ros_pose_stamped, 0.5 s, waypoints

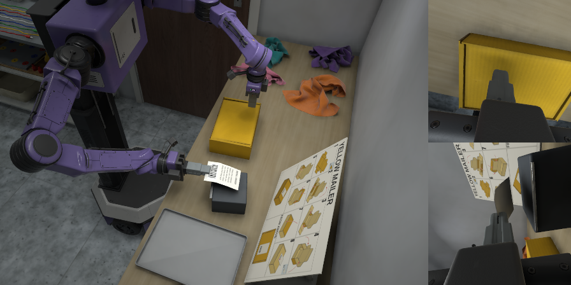R 491 -341 926, 100 5 0, 0 0 -100, 0. L 590 -4 931, 1 0 -100, -3 -100 0, 0. Base. Camera 634 -915 1766, -13 63 -76, 98 22 1
right_pose: {position: {x: 0.4914, y: -0.3410, z: 0.9258}, orientation: {x: -0.510, y: 0.489, z: -0.488, w: 0.513}}
right_gripper: {position: 0.0003}
left_pose: {position: {x: 0.5900, y: -0.0043, z: 0.9313}, orientation: {x: -1.000, y: 0.015, z: -0.003, w: 0.000}}
left_gripper: {position: 0.0000}
base: {forward: 0.0000, left: 0.0000, turn_left: 0.000}

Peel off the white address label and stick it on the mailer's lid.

right_pose: {position: {x: 0.5053, y: -0.1912, z: 0.9392}, orientation: {x: -0.428, y: 0.586, z: -0.557, w: 0.404}}
right_gripper: {position: 0.0000}
left_pose: {position: {x: 0.5908, y: -0.0036, z: 0.9306}, orientation: {x: -1.000, y: 0.015, z: -0.002, w: 0.000}}
